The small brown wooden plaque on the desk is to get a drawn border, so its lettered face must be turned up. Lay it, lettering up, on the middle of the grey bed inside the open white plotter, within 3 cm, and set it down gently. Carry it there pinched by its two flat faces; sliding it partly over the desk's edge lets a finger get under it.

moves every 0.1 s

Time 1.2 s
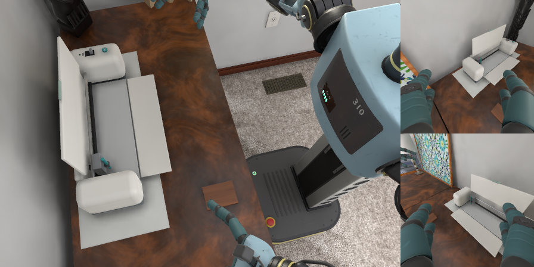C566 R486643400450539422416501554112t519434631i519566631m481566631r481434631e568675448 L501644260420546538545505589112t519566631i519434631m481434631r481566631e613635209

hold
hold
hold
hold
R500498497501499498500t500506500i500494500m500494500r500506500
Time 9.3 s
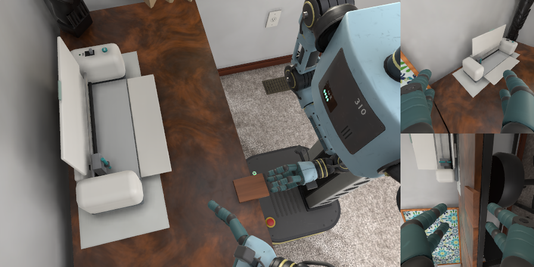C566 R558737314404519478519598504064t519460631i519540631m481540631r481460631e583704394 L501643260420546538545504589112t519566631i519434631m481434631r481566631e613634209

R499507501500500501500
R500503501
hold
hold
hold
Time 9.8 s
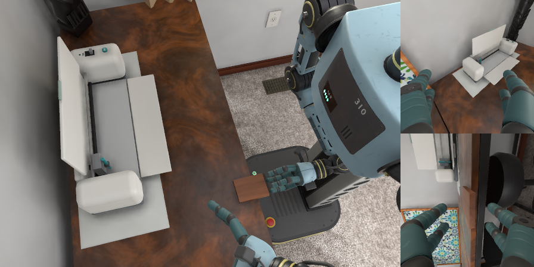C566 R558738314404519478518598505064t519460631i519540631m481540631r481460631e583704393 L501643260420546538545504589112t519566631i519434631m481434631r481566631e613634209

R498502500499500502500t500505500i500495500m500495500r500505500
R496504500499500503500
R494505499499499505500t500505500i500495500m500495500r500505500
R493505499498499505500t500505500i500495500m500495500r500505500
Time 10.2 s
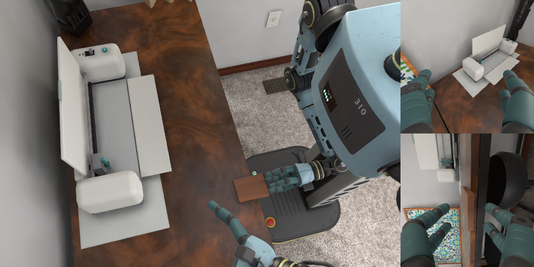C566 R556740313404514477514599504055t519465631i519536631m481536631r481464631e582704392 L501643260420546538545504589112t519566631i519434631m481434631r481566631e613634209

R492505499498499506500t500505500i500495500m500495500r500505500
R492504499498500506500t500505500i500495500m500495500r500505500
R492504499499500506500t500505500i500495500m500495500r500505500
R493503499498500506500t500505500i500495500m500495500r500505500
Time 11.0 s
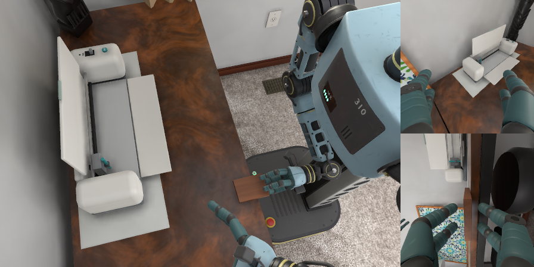C566 R551741312403501477501600500031t519478631i519525631m481524631r481476631e580704388 L501643260420546538545504589112t519566631i519434631m481434631r481566631e613634209

R499500500t500505500i500494500m500494500r500506500
R500500501500500501500t500505500i500494500m500494500r500506500
R500500501t500505500i500494500m500494500r500506500
Rt500505500i500494500m500494500r500506500
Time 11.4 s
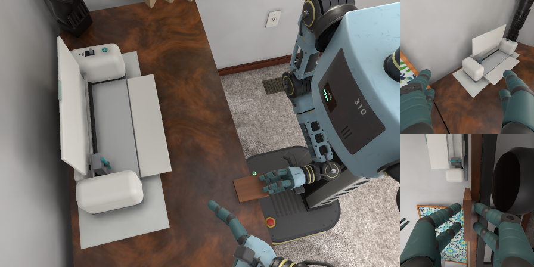C566 R551742312403500477500600500018t519484631i519518631m481517631r481483631e580704387 L501643260420546538545504589112t519566631i519434631m481434631r481566631e613634209

Rt500505500i500494500m500494500r500506500
Rt500505500i500494500m500494500r500506500
Rt500505500i500494500m500494500r500506500
Rt500501500i500499499m500498499r500501499
Rt500504498i500492496m500491496r500508496
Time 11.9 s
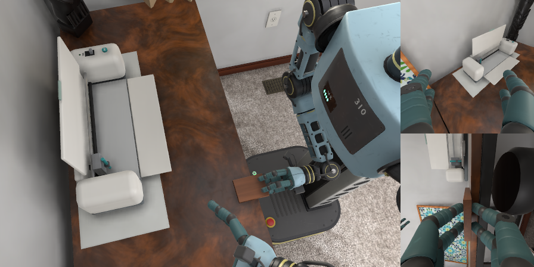C566 R551742312403500477500600500009t519488632i519513632m481513632r481488632e580704387 L501643260420546538545504589112t519566631i519434631m481434631r481566631e613634209

R501499501t500509495i500484492m500484492r500515492
R501497501t500513494i500480490m500480490r500520490
R500493501i500481491r500519491
R499487501t500511495
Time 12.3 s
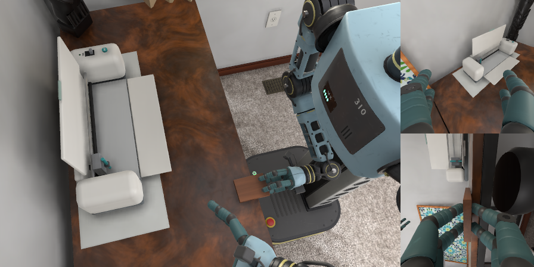C566 R551741312403500477500600500006t519489630i519512630m481511631r481489631e580704388 L501643260420546538545504589112t519566631i519434631m481434631r481566631e613634209

R499481501
R497476502
R495474503
R495478504
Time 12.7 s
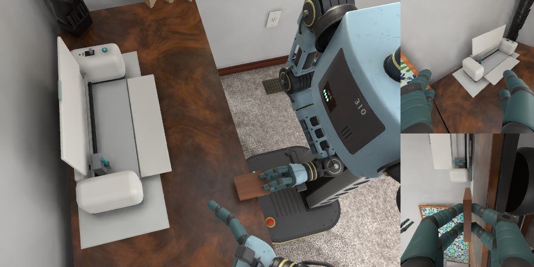C566 R550733313403500477500600500006t519489630i519512630m481511631r481489631e578704392 L501643260420546538545504589112t519566631i519434631m481434631r481566631e613634209

R496484503
hold
R499496501
hold
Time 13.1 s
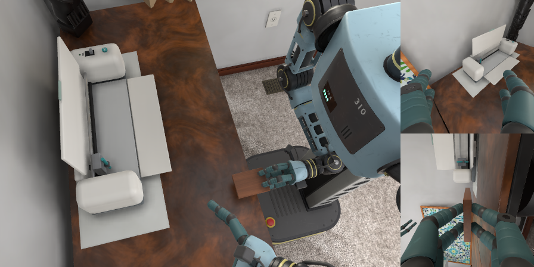C566 R549729313403500477500600500006t519489630i519512630m481511631r481489631e577704394 L501643260420546538545504589112t519566631i519434631m481434631r481566631e613634209

hold
hold
R496497501497501499500
R490493501494503497500
R479486502489507494500e492500498
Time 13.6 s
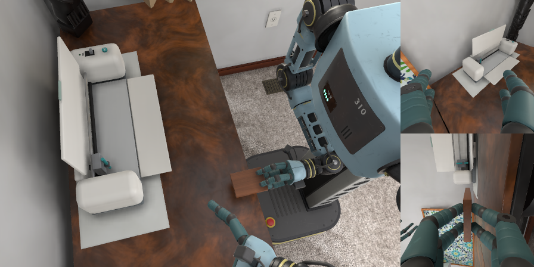C566 R546727313402501479502600496006t519489630i519512630m481511631r481489631e576704394 L501643260420546538545504589112t519566631i519434631m481434631r481566631e613634209

R469480503484511492500e489500498
R457475504479513490500
R450473506474514489500
R445474509471514489500
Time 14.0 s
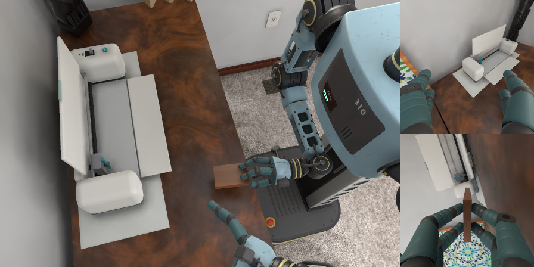C566 R530719315401509493511594468006t519489630i519512630m481511631r481489631e572704394 L501643260420546538545504589112t519566631i519434631m481434631r481566631e613634209

R444477511470514490500
R445480513469514491500
R445482515469514491500
R447485517468514491500
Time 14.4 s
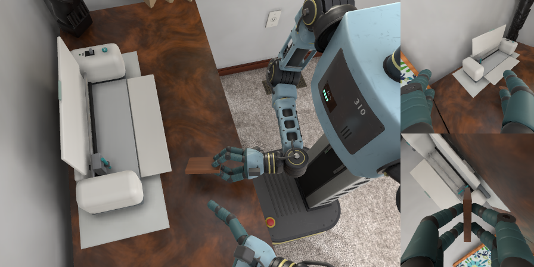C566 R510712321402520505512573433006t519489630i519512630m481511631r481489631e567704394 L501643260420546538545504589112t519566631i519434631m481434631r481566631e613634209

R448488518468513492500
R449490519468513492500
R450492520468513493500
R452492521468513493500
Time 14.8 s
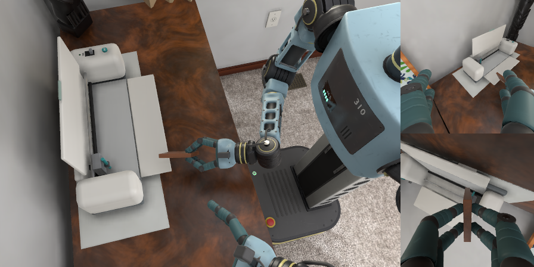C566 R492709328406532510503540408006t519489630i519512630m481511631r481489631e564703395 L501643260420546538545504589112t519566631i519434631m481434631r481566631e614634209

R454493522468513493500
R455494523467512493500e491498504
R456495523467512494500
R457495524467512495500
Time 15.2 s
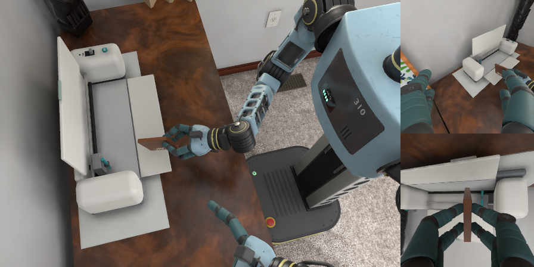C566 R476708336410543509490500401006t519489630i519512630m481511631r481489631e561702396 L501643260420546538545504589112t519566631i519434631m481434631r481566631e614634209

R458495524467512495500
R459496525467512495500
R460497525467512495500
R462499525467511496500
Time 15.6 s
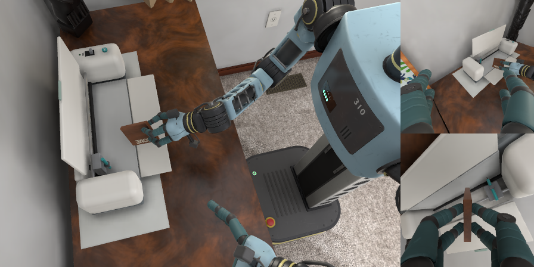C566 R461706345413550503474462411006t519489630i519512630m481511631r481489631e559702396 L501643260420546538545504589112t519566631i519434631m481434631r481566631e614634209

R463501525466511496500
R465504525466511496500
R466506525467512495500
R468510524467512495500
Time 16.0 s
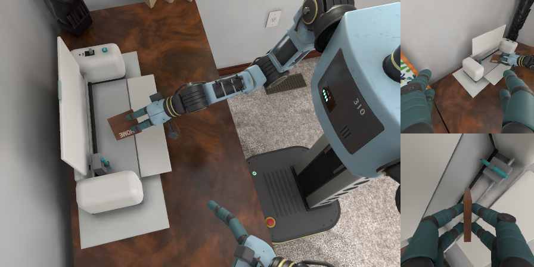C566 R448708354415553494461431438006t519489630i519512630m481511631r481489631e557702396 L501643260420546538545504589112t519566631i519434631m481434631r481566631e614633209

R470514522467512494500
R472519520467512494500
R475523518469511493500
R481524513476509494500
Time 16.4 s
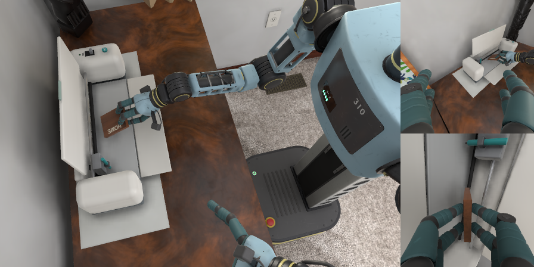C566 R438715361417554484450417476006t519489630i519512630m481511631r481489631e555701394 L501643260420546538545504589112t519566631i519434631m481434631r481566631e614633209

R487523508483506495500
R493519503
R497513501496502499500
R500507501499501500500
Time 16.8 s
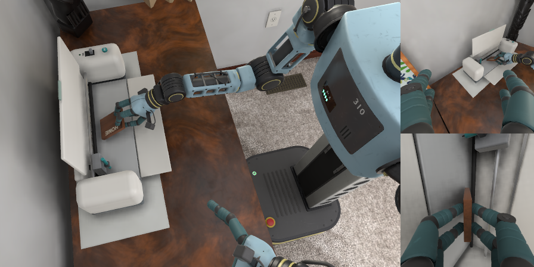C566 R435721362418555482447416487006t519489630i519512630m481511631r481489631e553700392 L501643260420546538545504589112t519566631i519434631m481434631r481566631e614633209

hold
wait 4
R501499500
hold
hold
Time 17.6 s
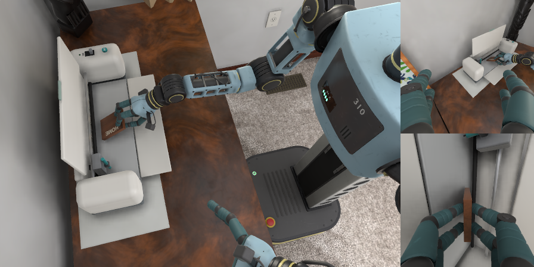C566 R435721362418555482447416487006t519489630i519512630m481511631r481489631e554700392 L501643260420546538545504589112t519566631i519434631m481434631r481566631e614633209

hold
Rt500508496i500486494m500485493r500514494
R501499501500500499500t500503499i500495498m500495498r500505498
R501499501501500497500t500499500i500501500m500501500r500499500
R502500501501500496500t500497500i500503500m500503500r500497500
R502500501501500496500t500495500i500505500m500505500r500495500
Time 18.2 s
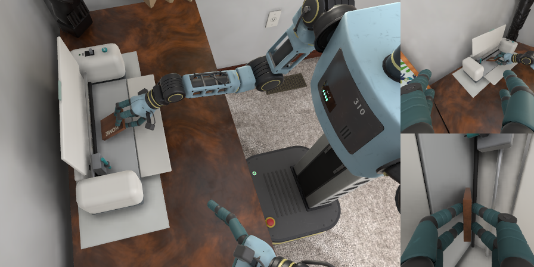C566 R436721362420557482444418487011t519487630i519514631m481513631r481487631e553700392 L501643260420546538545504589112t519566631i519434631m481434631r481566631e614633209

R502501501501500495500t500482500i500518500m500518500r500482500
R501502501501500494500i500516500
R501503501501500493500t500488500
R500503501502501493500i500505500
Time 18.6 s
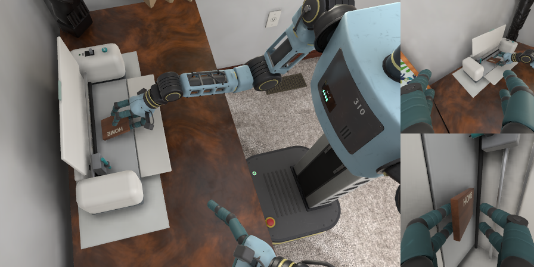C566 R436722362424563483439422486043t519470631i519529631m481529631r481470631e551699392 L501643260420546538545504589112t519566631i519434631m481434631r481566631e614633209

R500502501502501493500
R500503500501500494500
R499503500501500494500
R499503501501500495500
